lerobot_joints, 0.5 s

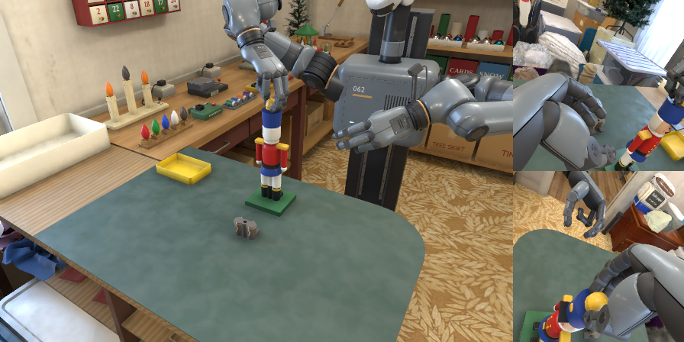R joints 139 97 -107 114 137 -69 -17, 481 -207 291, -1 1 -100, 52 86 0, 23, tips 17 28 123, 25 66 125, 6 67 125, -13 41 58. L joints 79 80 -66 114 -58 28 -133, 493 -21 245, -20 -82 -53, -97 24 -1, 36, tips 17 -20 123, 26 -73 125, 6 -73 124, -13 -41 66. Torso joints 486. Camera 1259 127 604, -77 -38 -51, -43 90 -1
{"right_j1.pos": 138.7, "right_j2.pos": 97.0, "right_j3.pos": -106.6, "right_j4.pos": 113.6, "right_j5.pos": 136.7, "right_j6.pos": -68.8, "right_j7.pos": -17.4, "right_grip.pos": 23, "right_thumb_x.pos": 16.8, "right_thumb_y.pos": 27.7, "right_thumb_z.pos": 123.2, "right_index_x.pos": 25.2, "right_index_y.pos": 66.1, "right_index_z.pos": 124.9, "right_middle_x.pos": 5.6, "right_middle_y.pos": 67.2, "right_middle_z.pos": 124.8, "right_ring_x.pos": -13.3, "right_ring_y.pos": 40.8, "right_ring_z.pos": 58.1, "left_j1.pos": 78.7, "left_j2.pos": 80.1, "left_j3.pos": -66.2, "left_j4.pos": 114.3, "left_j5.pos": -58.0, "left_j6.pos": 27.9, "left_j7.pos": -133.4, "left_grip.pos": 38, "left_thumb_x.pos": 16.6, "left_thumb_y.pos": -20.5, "left_thumb_z.pos": 123.5, "left_index_x.pos": 25.9, "left_index_y.pos": -73.1, "left_index_z.pos": 124.7, "left_middle_x.pos": 5.6, "left_middle_y.pos": -73.2, "left_middle_z.pos": 124.5, "left_ring_x.pos": -13.1, "left_ring_y.pos": -40.5, "left_ring_z.pos": 66.5, "t1.pos": 486.4}

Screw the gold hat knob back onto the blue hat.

{"right_j1.pos": 147.4, "right_j2.pos": 96.5, "right_j3.pos": -111.5, "right_j4.pos": 131.4, "right_j5.pos": 99.3, "right_j6.pos": -76.6, "right_j7.pos": 63.6, "right_grip.pos": 8, "right_thumb_x.pos": 18.7, "right_thumb_y.pos": 41.0, "right_thumb_z.pos": 119.3, "right_index_x.pos": 24.2, "right_index_y.pos": 58.6, "right_index_z.pos": 122.4, "right_middle_x.pos": 5.6, "right_middle_y.pos": 58.2, "right_middle_z.pos": 121.8, "right_ring_x.pos": -13.4, "right_ring_y.pos": 42.7, "right_ring_z.pos": 56.4, "left_j1.pos": 78.9, "left_j2.pos": 80.2, "left_j3.pos": -66.2, "left_j4.pos": 114.4, "left_j5.pos": -58.0, "left_j6.pos": 27.9, "left_j7.pos": -133.3, "left_grip.pos": 38, "left_thumb_x.pos": 16.6, "left_thumb_y.pos": -20.0, "left_thumb_z.pos": 123.5, "left_index_x.pos": 25.9, "left_index_y.pos": -72.6, "left_index_z.pos": 124.7, "left_middle_x.pos": 5.6, "left_middle_y.pos": -72.8, "left_middle_z.pos": 124.5, "left_ring_x.pos": -13.4, "left_ring_y.pos": -40.6, "left_ring_z.pos": 65.9, "t1.pos": 485.7}
